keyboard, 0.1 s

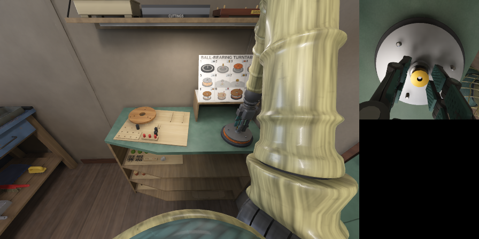R 382 529 582, -1 100 0, 5 0 -100, 38. Camera 614, 0 63 78, 100 0 0

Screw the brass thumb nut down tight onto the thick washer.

> q11
